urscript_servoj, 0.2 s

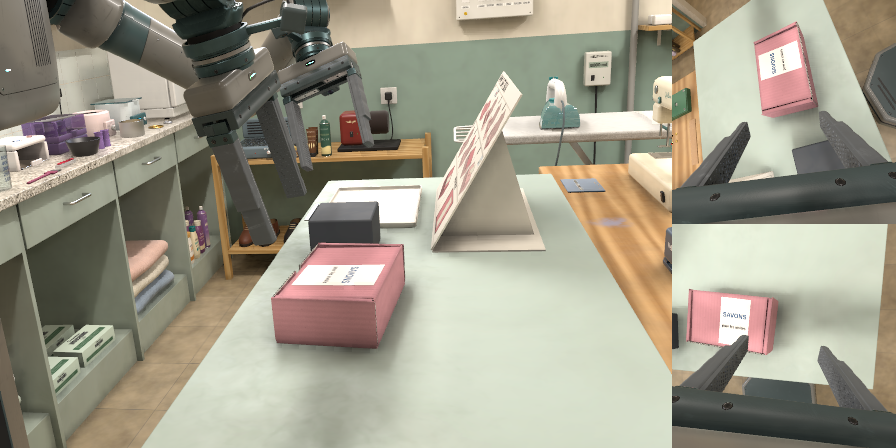R joints 100 60 -110 133 -105 67 -88, 497 -251 203, 22 15 -96, -25 -95 -21, 100. L joints 46 39 -44 120 73 -83 -47, 555 91 200, 16 -56 -81, -91 24 -34, 100. Torso joints 837. Base. Camera 590 -998 406, -4 96 -29, 100 2 -7
servoj([1.7440, 1.0477, -1.9152, 2.3300, -1.8268, 1.1626, -1.5362]) # right
rq_move(56) # right
servoj([0.8055, 0.6750, -0.7629, 2.0939, 1.2799, -1.4428, -0.8277]) # left
rq_move(57) # left
set_torso([0.837])
set_base([0.000, 0.000, 0.0000])

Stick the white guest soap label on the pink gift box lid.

halt
